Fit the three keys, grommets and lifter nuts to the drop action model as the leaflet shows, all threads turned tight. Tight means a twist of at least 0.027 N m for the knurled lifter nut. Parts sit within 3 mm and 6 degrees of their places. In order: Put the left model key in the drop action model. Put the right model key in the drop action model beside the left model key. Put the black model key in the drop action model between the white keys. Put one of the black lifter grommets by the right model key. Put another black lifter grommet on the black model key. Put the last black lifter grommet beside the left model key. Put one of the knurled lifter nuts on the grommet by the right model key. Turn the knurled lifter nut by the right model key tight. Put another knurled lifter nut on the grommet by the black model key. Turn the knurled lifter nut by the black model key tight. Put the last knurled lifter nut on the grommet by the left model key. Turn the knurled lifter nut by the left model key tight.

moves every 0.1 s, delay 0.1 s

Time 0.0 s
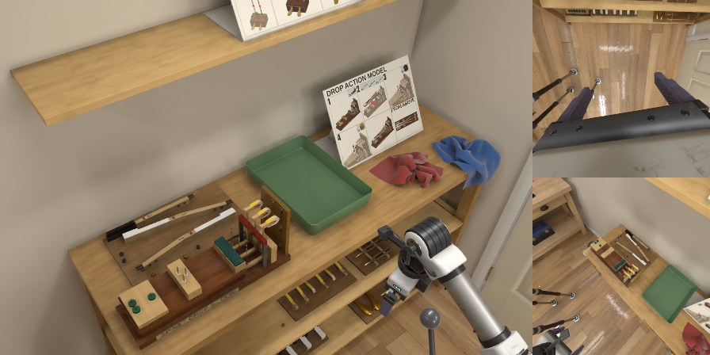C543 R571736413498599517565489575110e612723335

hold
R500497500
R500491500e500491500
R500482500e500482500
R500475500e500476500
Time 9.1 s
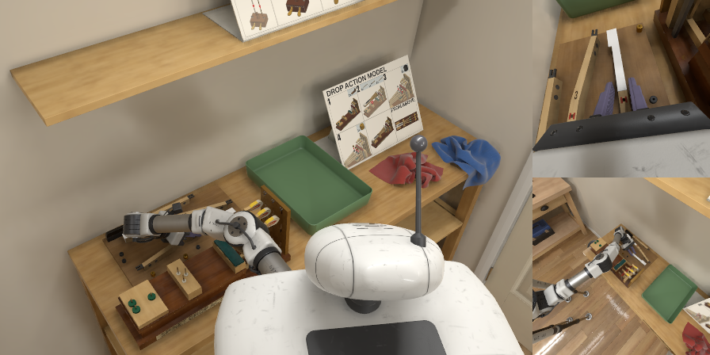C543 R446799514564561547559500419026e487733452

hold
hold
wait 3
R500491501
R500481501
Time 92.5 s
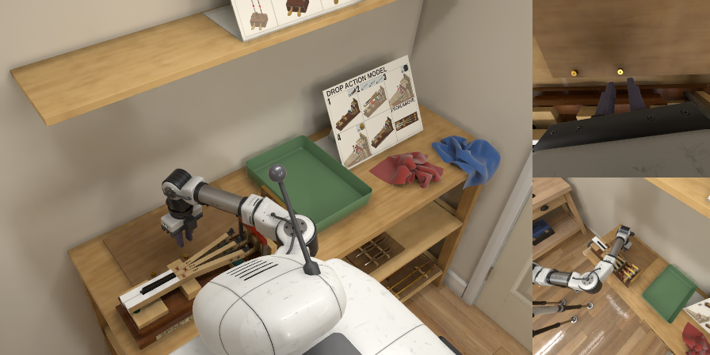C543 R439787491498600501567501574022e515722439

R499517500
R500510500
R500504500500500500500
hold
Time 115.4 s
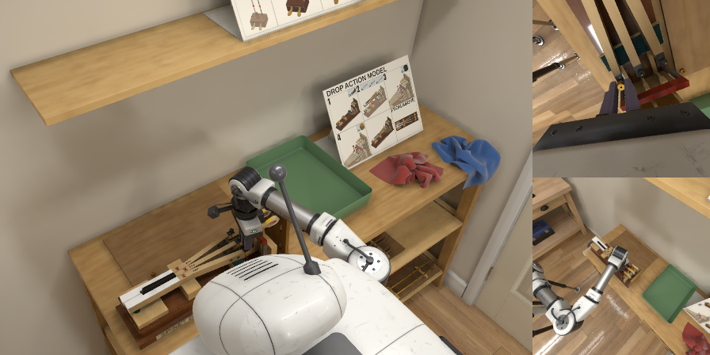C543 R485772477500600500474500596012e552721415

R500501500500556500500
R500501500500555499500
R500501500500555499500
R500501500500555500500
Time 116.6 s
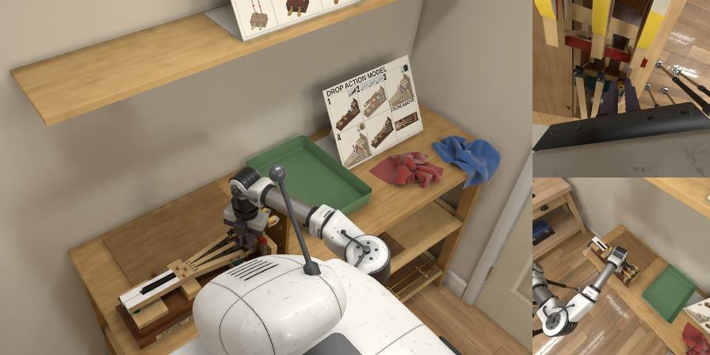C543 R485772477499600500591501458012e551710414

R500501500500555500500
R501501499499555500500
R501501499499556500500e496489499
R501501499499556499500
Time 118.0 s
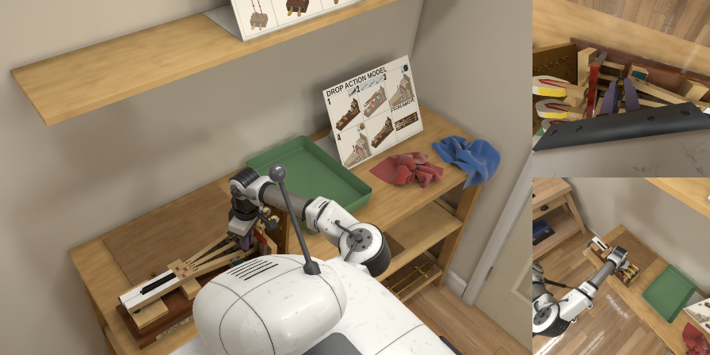C543 R485772477499600501456501410012e547699412

R501501499499497500506
R501501499499493500500
R501501499499487499500
R500501499500471500500
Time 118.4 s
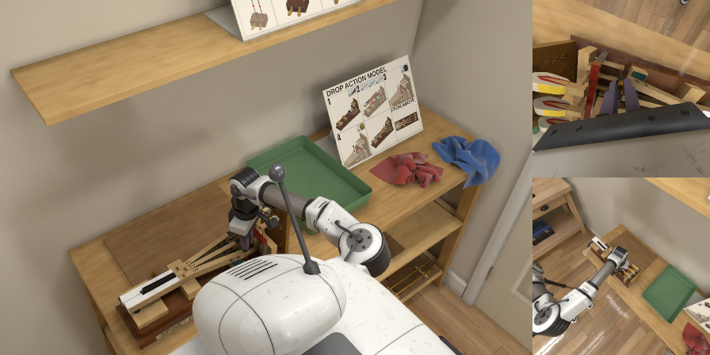C543 R485772477499600500462500407016e547699412

R499500500500455500500
R500500500500446500500
R500500501500445500500
R500500500500445501500
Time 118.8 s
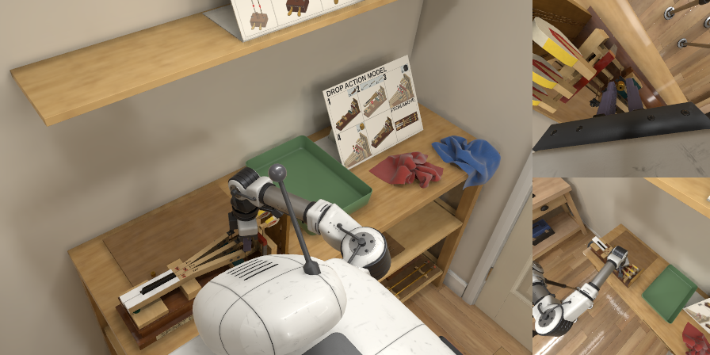C543 R485773477500600500524500403018e549703413

R500500500500445501500
R500500500500445500500
R500500501500445500500e503515503
R500500500500445500500
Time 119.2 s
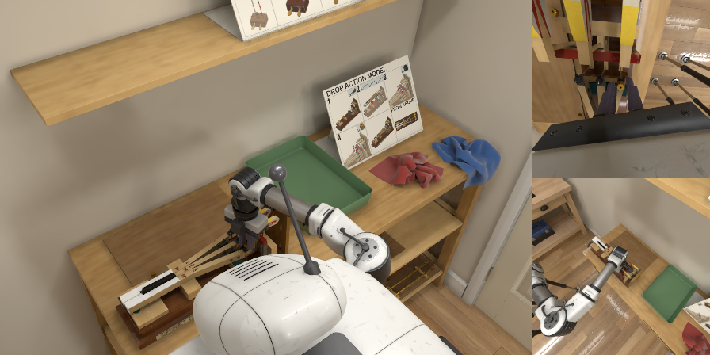C543 R485772477500600500586500448018e550708413

R500500500500445501500
R500500500501445500500
R500500500501445500500
R500500500500445500500
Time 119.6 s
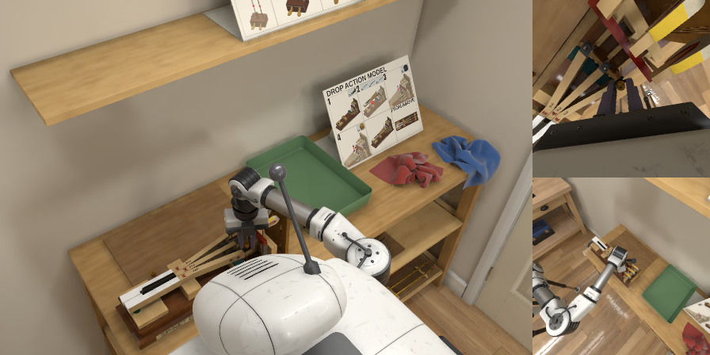C543 R485773477500600501597500524018e551713414

R500500500500445500500
R499500500500445500500
R500500500500445500500
R500500500500445500500
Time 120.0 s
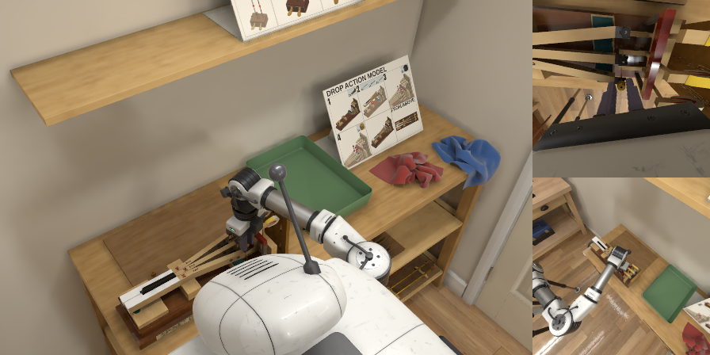C543 R485772477500600501552500586018e552717415

R500500500500445500500e500511502
R500500500500445500500
R500500501500445500500
R500500500500445500500
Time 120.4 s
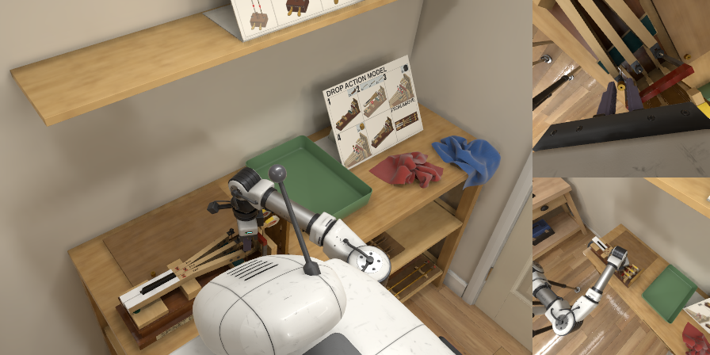C543 R485772477500600501476499597018e552721415

R500500500499445500500
R500500500500445500500
R500500500500445500500
R500500500500445500500
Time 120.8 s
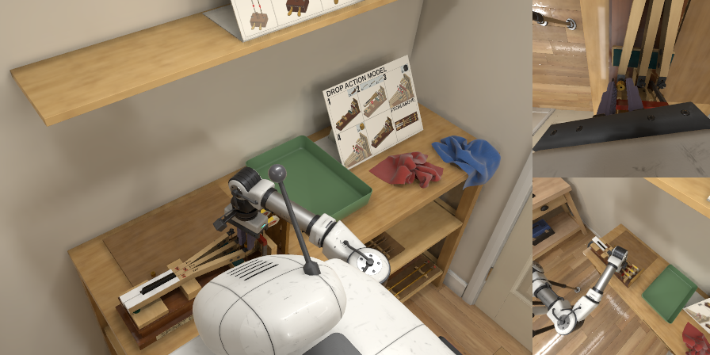C543 R485773477500600501414499552018e552723416

R500500500500445500500
R500500500500445500500
R500500500500448500500
R500500500500466500500
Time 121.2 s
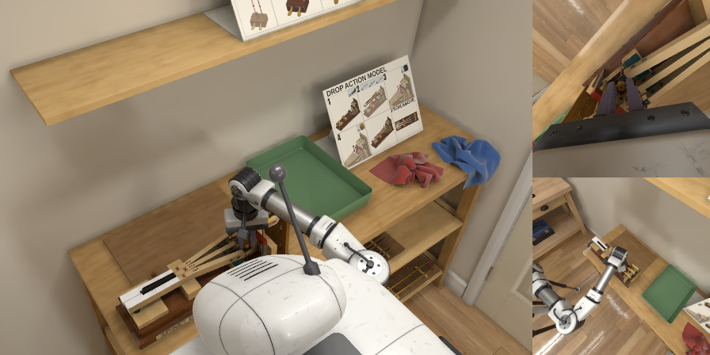C543 R485772477500600500403500476018e552725416

hold
hold
hold
R500500500500501500490
R500500500500503500500
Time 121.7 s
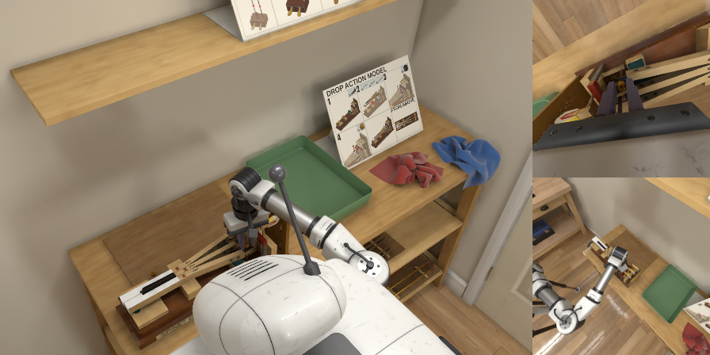C543 R485773477500600500410500457018e552726416

R500500500500507500500
R500500500500513500500
R500500500500529500500
R500500500500545500500e500499500
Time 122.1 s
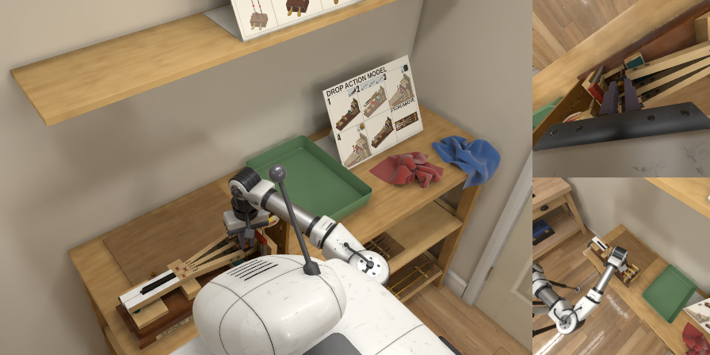C543 R485772477500600500405500470013e552726416

R500500500500553500496
R500500500500555500500
R500500500500555500500
R500500500500555500500
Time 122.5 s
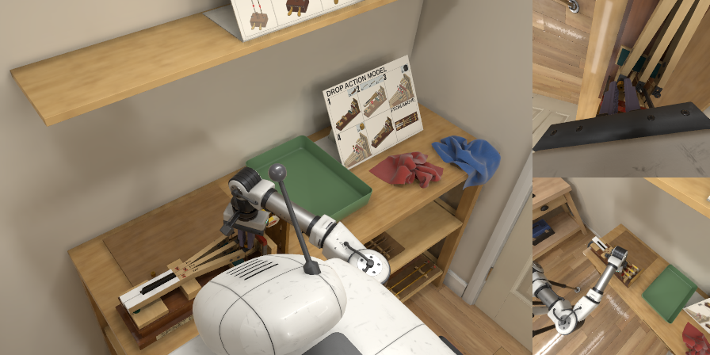C543 R485773477500600500410499543012e552724416

R500500500500555500500
R500500500500555500500
R500500500500555500500
R500501500500555500500
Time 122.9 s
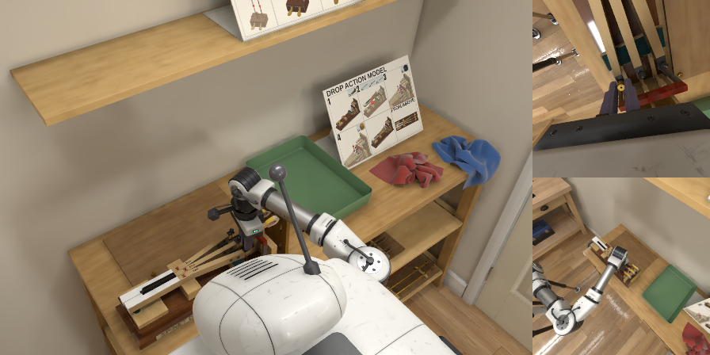C543 R485773477500600500467499594012e552722415

R500501500500555500500
R500501500500555500500
R500501500499555500500
R500501500499555500500
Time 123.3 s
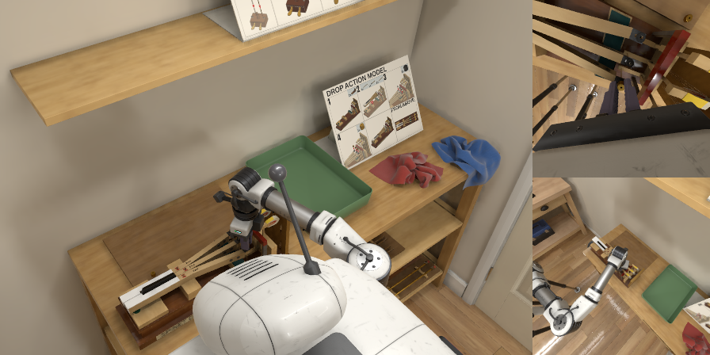C543 R485773477500600501543500590012e552718415

R500501500500555499500
R500501500500555499500
R500501500500555500500e499494499
R500501499500555500500
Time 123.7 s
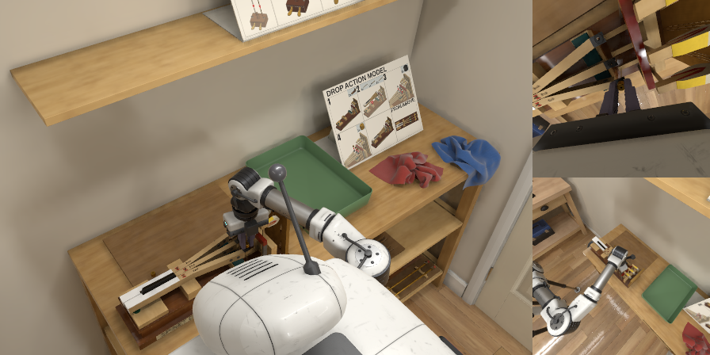C543 R485773477500600500594500533012e551715415

R500501499500555500500
R500501499499555500500
R500501499499555500500
R500501499499555499500
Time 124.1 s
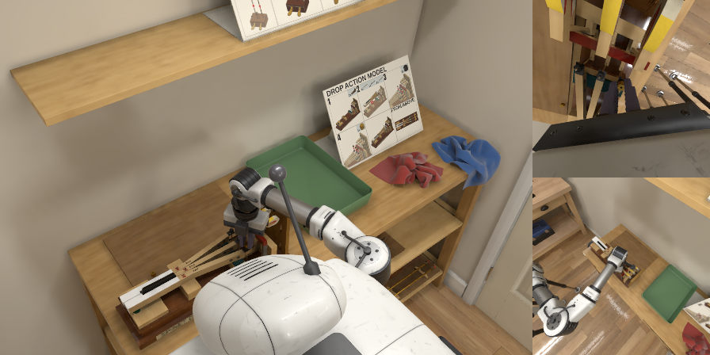C543 R485773477499600500590501457012e551711414

R500501499499555499500
R500501499500555499500
R500501499500555500500
R500501499499555500500e497490499
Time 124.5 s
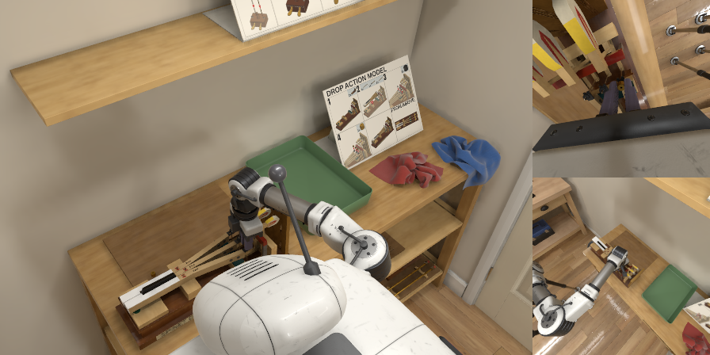C543 R485773477500600501533501406012e549705413

R500501499499555500500
R500501499499552499500
R500501499499533500500
R500501499500513500500
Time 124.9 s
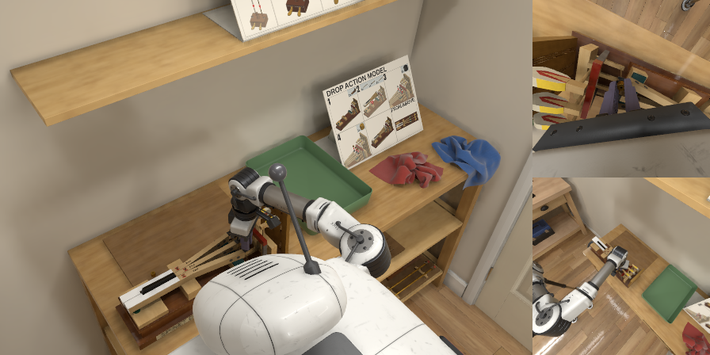C543 R485772477500600501467501406012e548700412

hold
hold
R500500500500500500500
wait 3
R500501500500498500514
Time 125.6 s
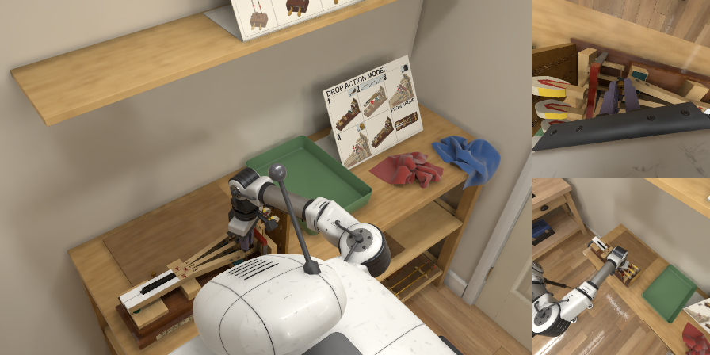C543 R485772477500600501456501410012e547699412

R500501499499497500506
R500501499499493500500
R500501499500487500500
R500501499500470500500
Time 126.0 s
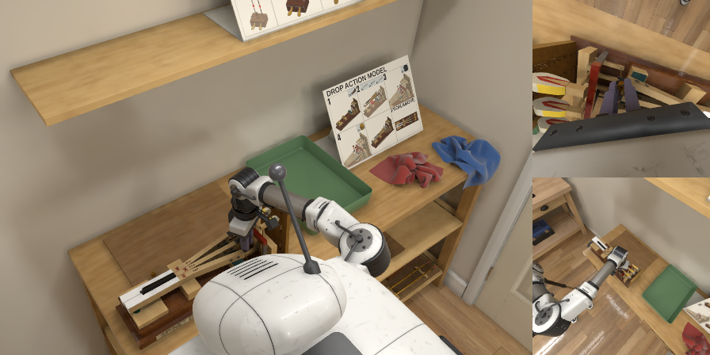C543 R485773477500600500462500407016e547700412

R500500500500454500500
R500500501500445500500
R500500501500444500500
R500500500500444500500
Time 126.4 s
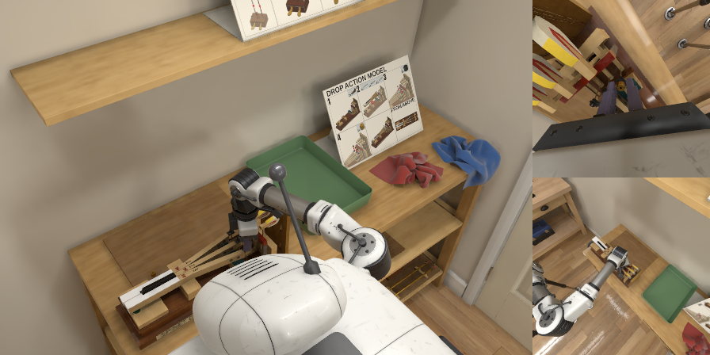C543 R485773477500600500525500403018e549704413

R500500500500444500500e505516502
R500500500500443500500
R500500500500443501500
R500500500500444501500
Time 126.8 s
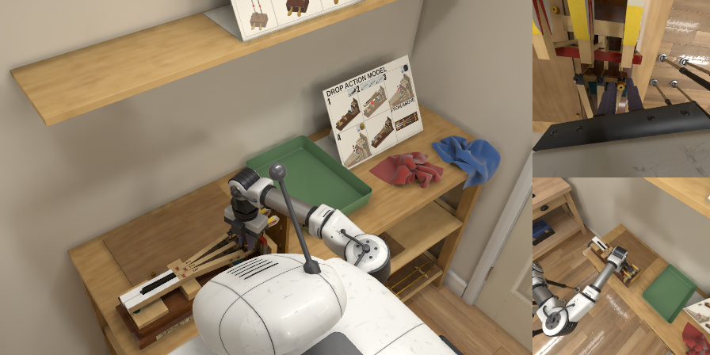C543 R485773477500600500587500451018e550710414

R500500500500444500500
R500500500500444500500
R499500500500443500500
R500500501500443500500
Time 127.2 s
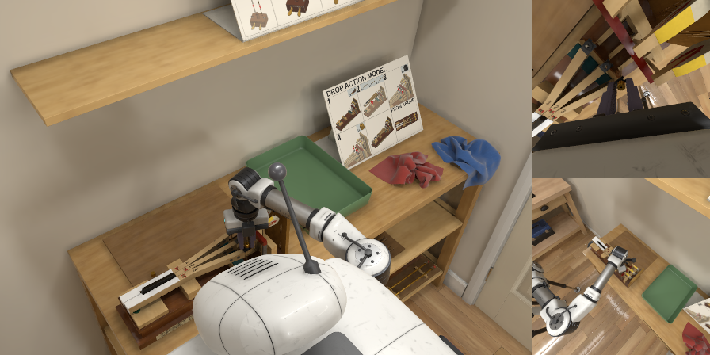C543 R485773477500600500596500529018e551714414

R500500500500444500500
R500500500500444500500
R500500500500444500500
R500500500500444501500e501511501
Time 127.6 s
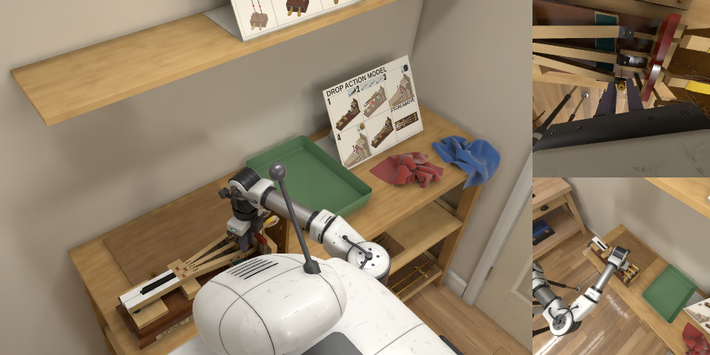C543 R485773477500600500545500589018e552717415

R500500500500444501500
R500500500500443500500
R500500500500443500500
R500500500500444500500
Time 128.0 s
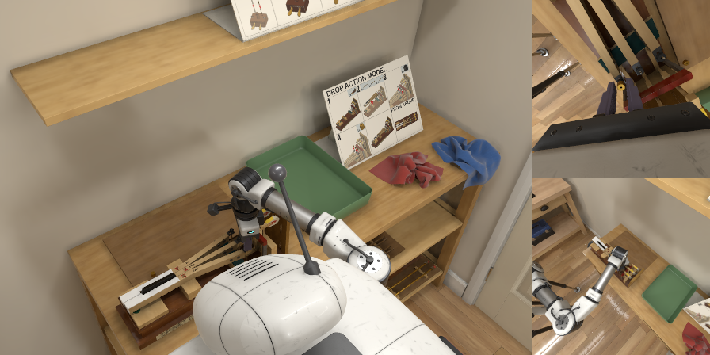C543 R485773477500600500467500594018e552721415

R501500500500444500500
R500500500500443500500
R500500500500443500500
R500500500500444500500
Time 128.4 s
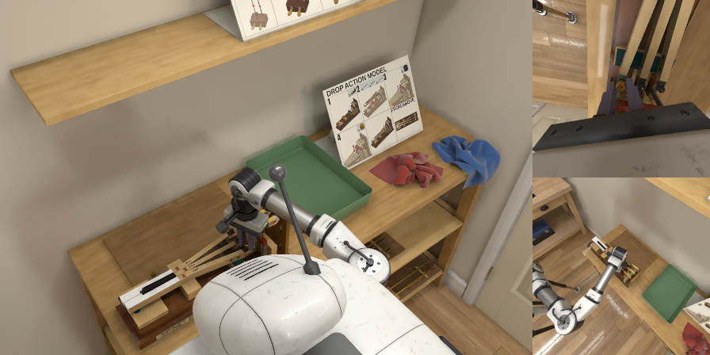C543 R485773477500600500409500542018e552723416

R500500500500444500500
R500500500500444500500
R500500500500447500500
R500500500500466500500e500506501
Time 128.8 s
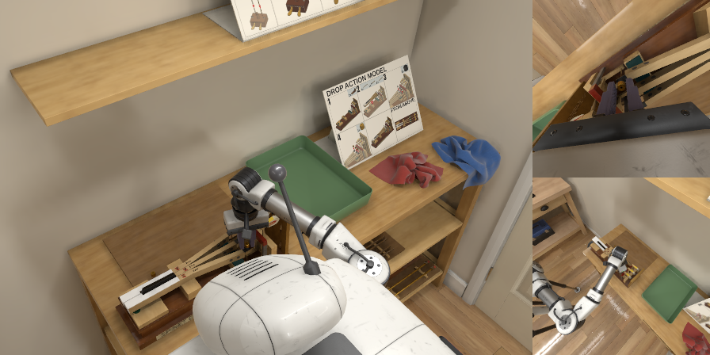C543 R486773477500600500407500464018e552725416

R500500500500486500500
hold
hold
R500500500500502500490
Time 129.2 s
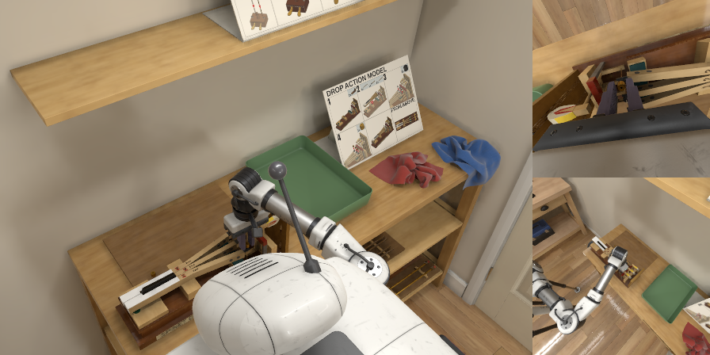C543 R486773477500600500416500445018e552727416

R500500500500503500500
R500500500500507500500
R500500500500513500500
R500500500500529500500
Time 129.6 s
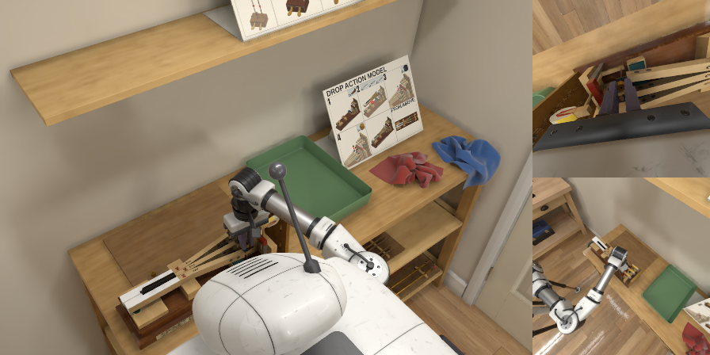C543 R485773477500600500413500451013e552727416

R500500500500545500500
R500500500500554500500
R500500500500556500500
R500500500500556500500
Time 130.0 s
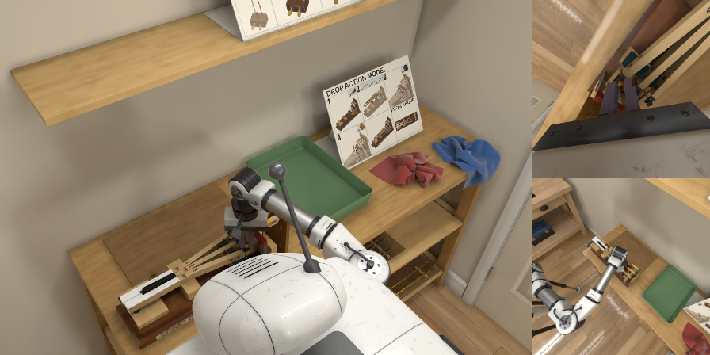C543 R485773477500600500401500513012e552725416

R500500500500555500500
R500500500500555500500
R500500500500555500500
R500500500500556500500
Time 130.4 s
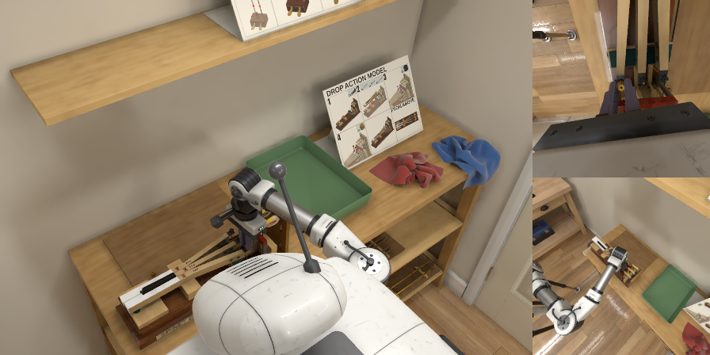C543 R485773477500600500439499579012e552723416

R500500500500556500500
R500500500500555500500
R500500500499555500500
R500500500499555500500
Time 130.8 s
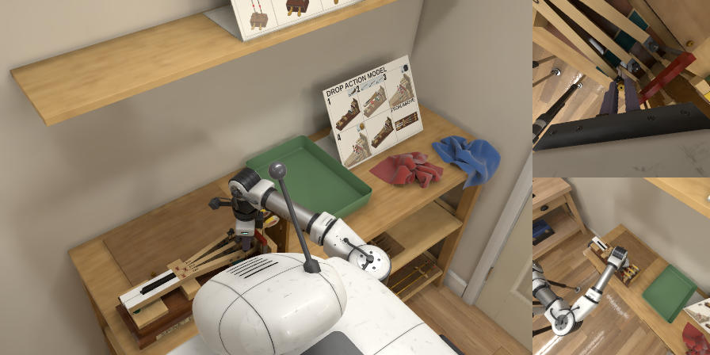C543 R485773477500600501514499599012e552720415

R500500500500556500500
R500500500500556499500
R500500500500555499500
R500500499500555500500
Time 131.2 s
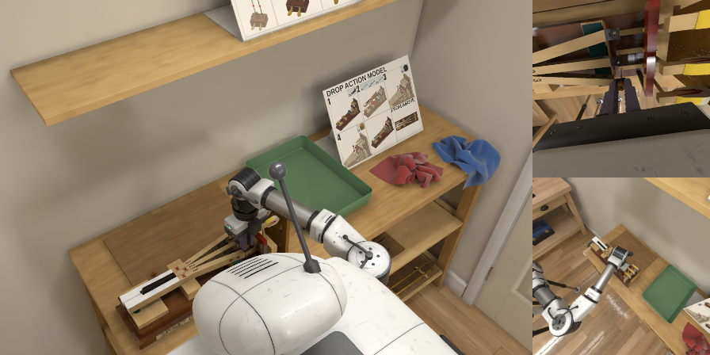C543 R485773477500600500580500560012e552717415

R500500499500556500500
R500500499500556500500
R500501499499555500500
R500501499499555500500e498493499
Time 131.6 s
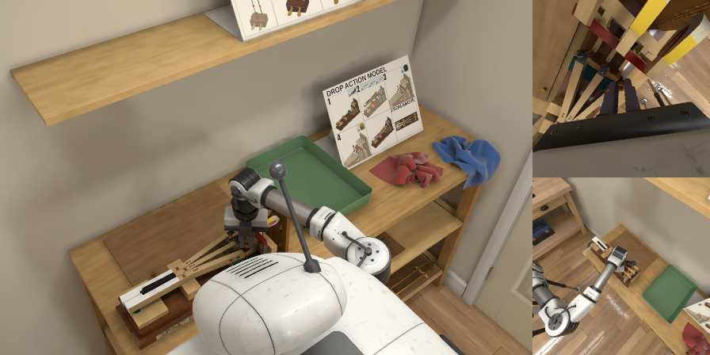C543 R485773477500600501599501485012e551712414

R500501499499555499500
R500501499499555499500
R500501499500555500500
R500501499500550500500
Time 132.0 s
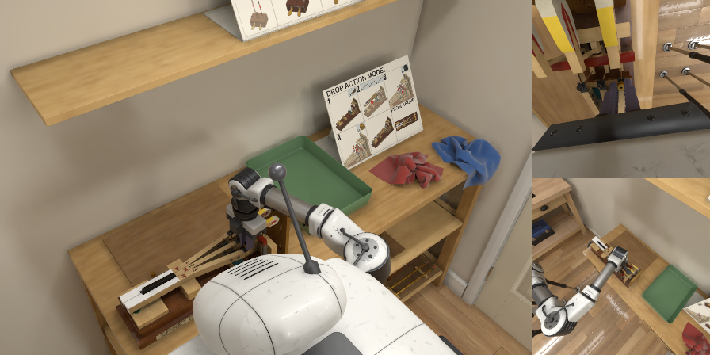C543 R485773477500600500559501419012e550708414

R500501499499544500500
R500501499499537499500
R500501499499531499500
R500501499500523500500
